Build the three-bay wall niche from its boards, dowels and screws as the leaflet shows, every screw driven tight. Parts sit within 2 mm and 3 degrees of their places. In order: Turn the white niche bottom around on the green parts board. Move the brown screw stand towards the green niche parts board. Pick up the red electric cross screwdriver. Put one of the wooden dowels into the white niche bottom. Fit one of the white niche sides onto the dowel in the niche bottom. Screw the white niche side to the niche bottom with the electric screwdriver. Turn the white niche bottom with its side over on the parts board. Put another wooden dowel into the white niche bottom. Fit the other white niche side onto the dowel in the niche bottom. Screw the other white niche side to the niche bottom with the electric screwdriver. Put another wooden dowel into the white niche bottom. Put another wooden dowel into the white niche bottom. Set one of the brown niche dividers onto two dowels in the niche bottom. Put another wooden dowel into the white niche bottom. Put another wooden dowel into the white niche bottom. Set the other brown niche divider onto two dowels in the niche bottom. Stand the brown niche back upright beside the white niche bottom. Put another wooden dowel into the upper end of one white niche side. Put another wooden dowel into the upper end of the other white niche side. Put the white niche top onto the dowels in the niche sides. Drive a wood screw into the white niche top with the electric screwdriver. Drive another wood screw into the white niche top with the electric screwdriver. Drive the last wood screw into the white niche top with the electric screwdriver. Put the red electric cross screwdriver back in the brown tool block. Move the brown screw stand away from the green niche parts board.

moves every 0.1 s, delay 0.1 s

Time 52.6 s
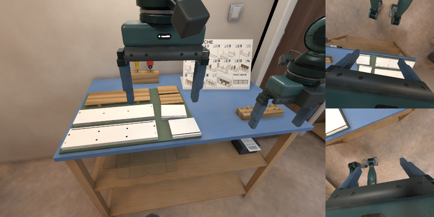C537 R570565320500600500600500506110e613496261 L498538309500600500400500494110e425496293 E496537

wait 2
R502501501501499500500
R504502503503497499500
R506502506504494498500
R509503508506492497500e501499496
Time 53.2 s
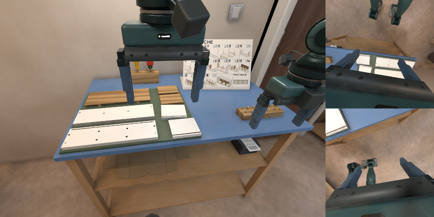C537 R572566322502600503599498510110e614496260 L498538309500600500400500494110e425496293 E496537

R511504510508490496500e501498494
R513504511509488494500e503500493
R515504513511485493500e504502492
R515504515512482492500e505503490
